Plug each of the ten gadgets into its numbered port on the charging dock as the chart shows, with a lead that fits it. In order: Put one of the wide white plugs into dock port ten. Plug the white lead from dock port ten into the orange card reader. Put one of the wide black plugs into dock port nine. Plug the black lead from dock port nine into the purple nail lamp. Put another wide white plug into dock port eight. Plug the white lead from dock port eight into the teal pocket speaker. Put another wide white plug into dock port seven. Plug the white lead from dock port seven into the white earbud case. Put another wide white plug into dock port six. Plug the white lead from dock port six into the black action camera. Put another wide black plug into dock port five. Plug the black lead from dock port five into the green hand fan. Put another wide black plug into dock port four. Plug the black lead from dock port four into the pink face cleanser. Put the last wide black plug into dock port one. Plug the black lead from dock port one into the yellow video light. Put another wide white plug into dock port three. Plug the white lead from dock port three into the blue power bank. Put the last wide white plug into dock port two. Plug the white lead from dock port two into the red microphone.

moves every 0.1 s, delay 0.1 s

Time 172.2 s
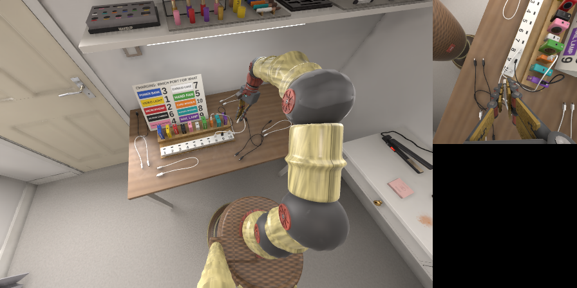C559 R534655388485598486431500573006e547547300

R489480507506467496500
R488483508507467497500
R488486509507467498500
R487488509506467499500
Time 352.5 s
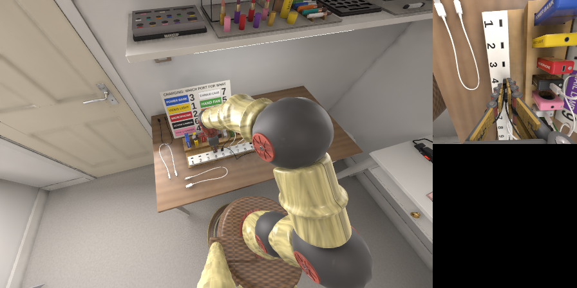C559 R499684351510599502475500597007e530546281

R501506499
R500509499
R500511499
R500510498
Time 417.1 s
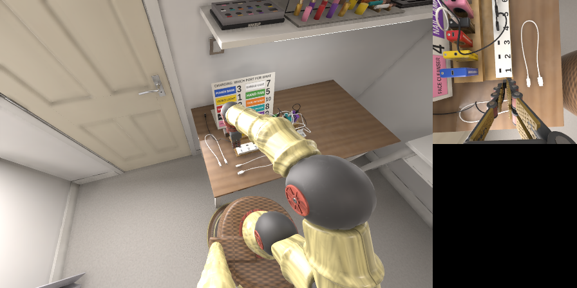C559 R529673355515599504527500404007e544557262

R512499510497501509500
R506504505499500506500
R502505501500500503500
R500504499
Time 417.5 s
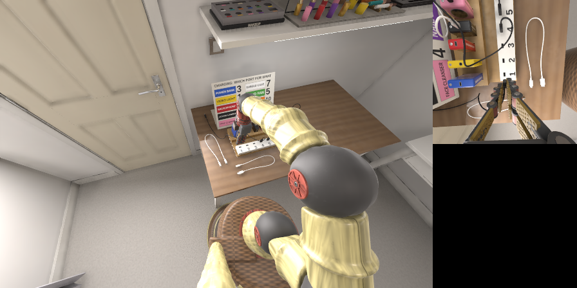C559 R533672359501600500526500403007e546556266

R500502499
R501500499500500501500
hold
hold
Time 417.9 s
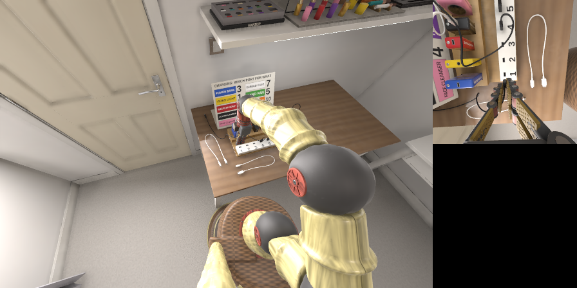C559 R533674359500600500526500403007e546557267

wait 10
R500498499
hold
R501498499
hold
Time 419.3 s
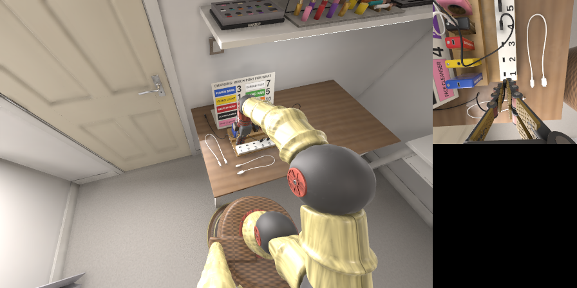C559 R533674359500600500526500403007e546557267

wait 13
R503502500
R506507500
R508510500
R508511500
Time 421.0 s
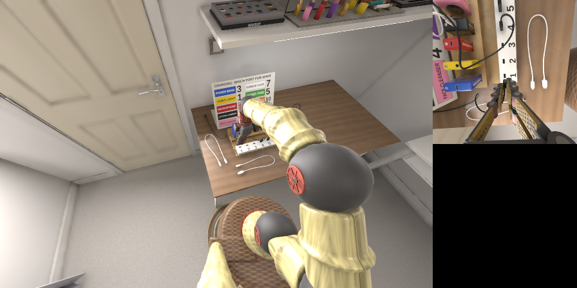C559 R535676360500600500526500403007e546557268

R506511500501500499500
R503510499
R501507499
R500504499500500500500
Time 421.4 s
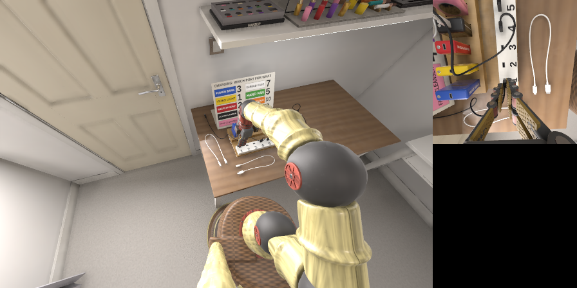C559 R536681360501600501526500403007e546559269

R500502499
R499502499
R499502499
R500502499
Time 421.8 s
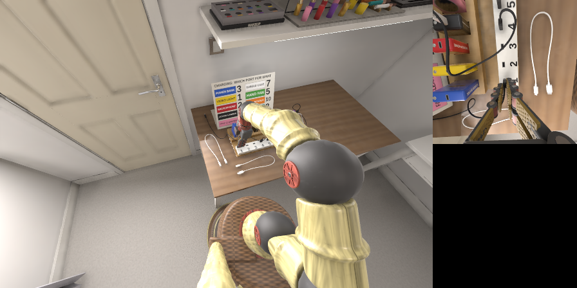C559 R536683360501600500526500403007e546559270

R501504499
R501506499
R501509499
R502511499
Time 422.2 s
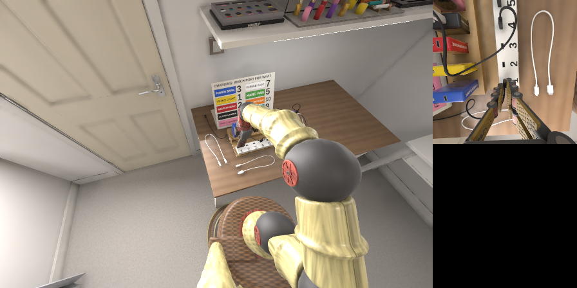C559 R536684360501600500526500403007e545560272

R502511499
hold
hold
R501506499
R501505499
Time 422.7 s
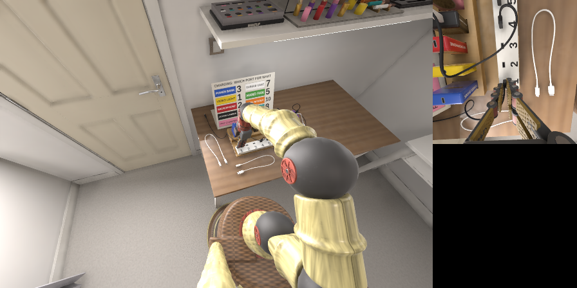C559 R536685361501600500526500403007e545560273

R501502499
R501499499
R501498499
R501497499
